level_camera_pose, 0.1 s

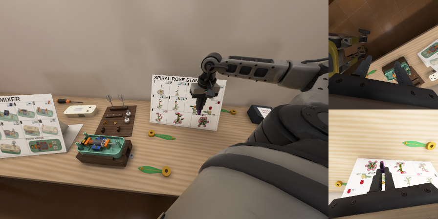R 171 349 405, 0 100 0, -99 0 -12, 9. L -339 205 13, 0 100 0, -64 0 77, 60. Base. Head -40 42. Camera 548, 0 67 74, 100 0 0
R543587351500600500401500488009 L415551253500600500436500577060 B500500500 E500500

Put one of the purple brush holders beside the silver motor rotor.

R543587351500600500401500488000 B500500517 E501500
